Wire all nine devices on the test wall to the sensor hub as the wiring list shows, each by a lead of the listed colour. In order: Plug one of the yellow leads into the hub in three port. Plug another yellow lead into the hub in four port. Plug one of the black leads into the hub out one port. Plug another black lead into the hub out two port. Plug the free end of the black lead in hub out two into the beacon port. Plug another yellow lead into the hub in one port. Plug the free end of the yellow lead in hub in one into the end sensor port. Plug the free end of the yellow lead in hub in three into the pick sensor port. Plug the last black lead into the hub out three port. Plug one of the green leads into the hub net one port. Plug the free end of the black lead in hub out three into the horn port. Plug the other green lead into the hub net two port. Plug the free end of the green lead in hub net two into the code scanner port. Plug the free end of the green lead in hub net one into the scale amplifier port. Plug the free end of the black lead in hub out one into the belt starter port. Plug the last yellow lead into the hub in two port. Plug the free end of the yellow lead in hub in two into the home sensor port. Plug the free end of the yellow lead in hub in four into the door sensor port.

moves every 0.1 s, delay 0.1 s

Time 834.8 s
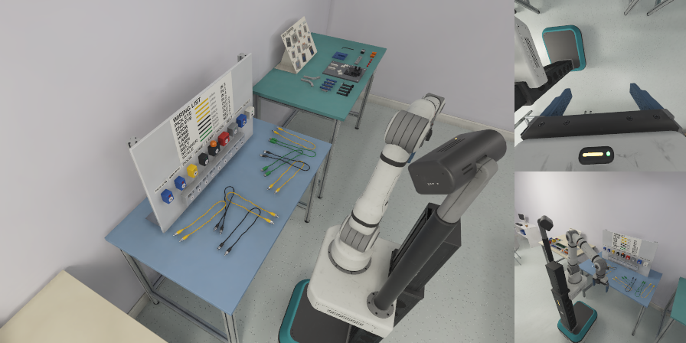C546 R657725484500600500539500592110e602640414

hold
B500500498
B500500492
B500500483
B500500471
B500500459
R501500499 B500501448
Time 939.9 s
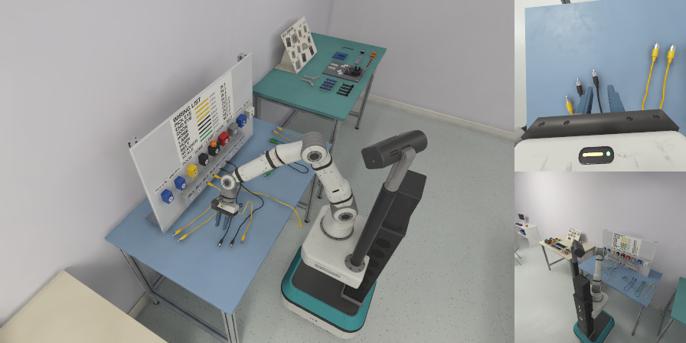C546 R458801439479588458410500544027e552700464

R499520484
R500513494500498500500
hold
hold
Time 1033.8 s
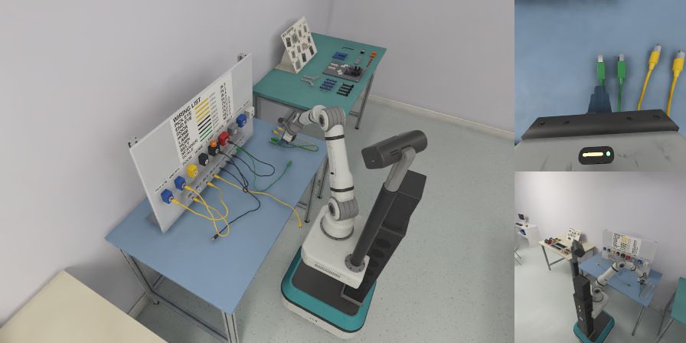C546 R532817602456588515532500595000e580709522

R497500504
R496500504
R495500503
R495500502
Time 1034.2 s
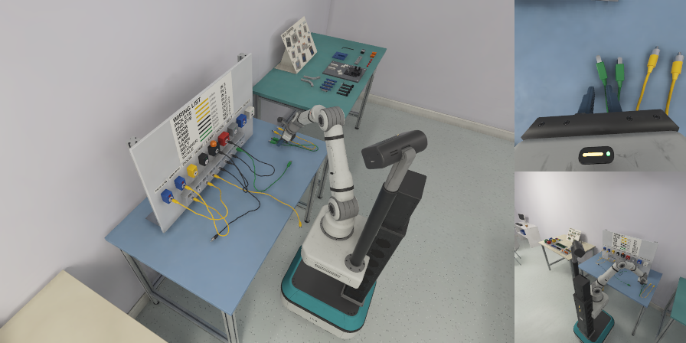C546 R531817604456588515532500595026e579710523

R494500501
R494500501
R494501502
R495501502499500501500
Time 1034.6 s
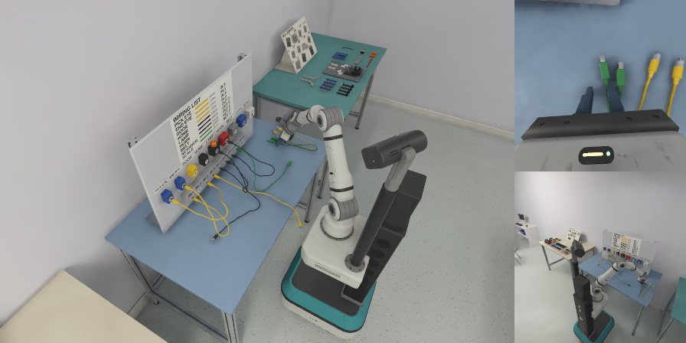C546 R529817604456588515532500595026e578711523

R495500502
R495500502
R494501502
R494501502
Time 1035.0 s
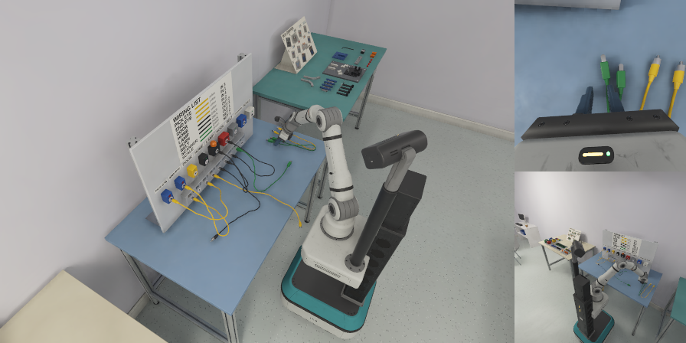C546 R527817605455588514532501595026e577712524

R494501502
R495502502
R496503501
hold
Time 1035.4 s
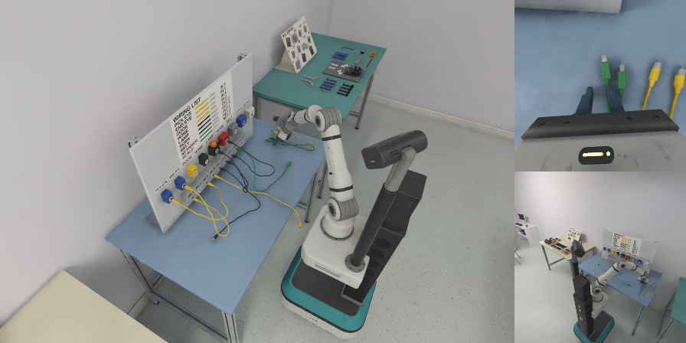C546 R525817606455588515532500595026e576712525

R500500500
R500501500
R500501500
hold
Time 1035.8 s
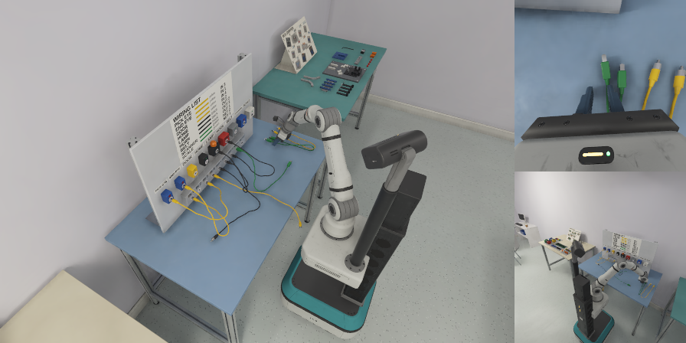C546 R525817606455588515532500595026e576712525

hold
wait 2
R500499499
R500498500
R501498502
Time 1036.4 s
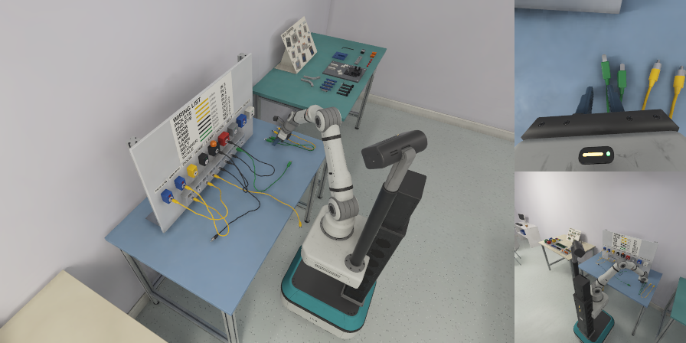C546 R525817606455588514532501595026e576712525

R501498504
R502500504
R501500503
R501501503
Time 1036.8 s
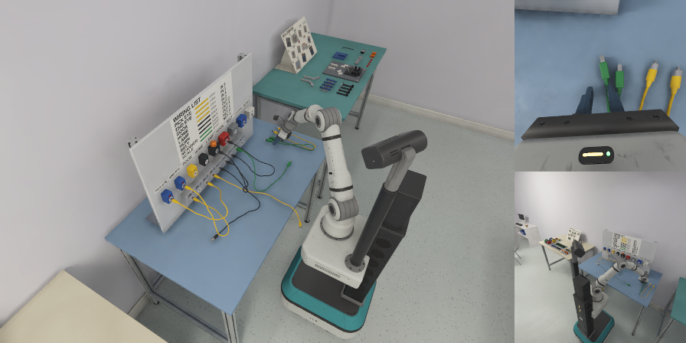C546 R526817607455588514532501595026e577713525

hold
hold
hold
R499491500
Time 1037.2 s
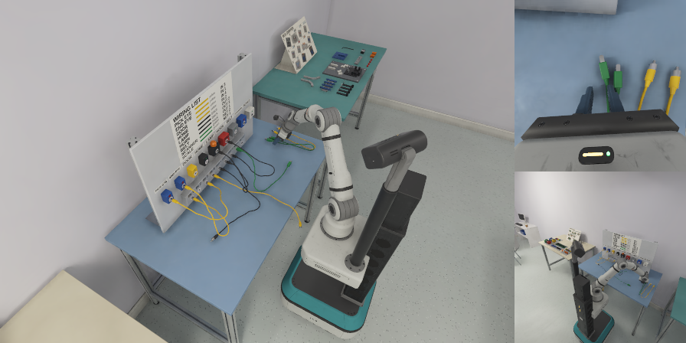C546 R526817607455588514532501595026e577713526

R497483502500499500500
R491483506500498500500
R484491510500496500500
R480497512500496500500
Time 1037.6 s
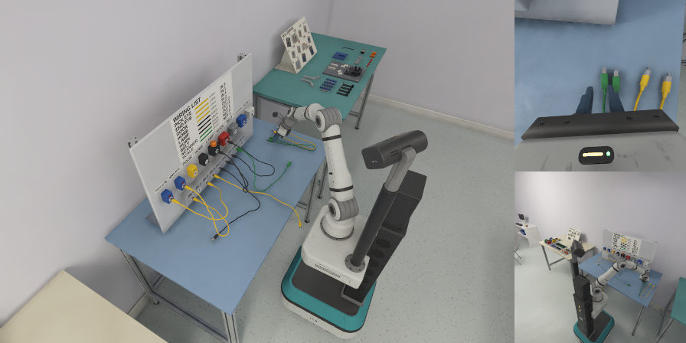C546 R524812609455588514530501595026e577712525

R482499511501496500500
R489499507
hold
hold
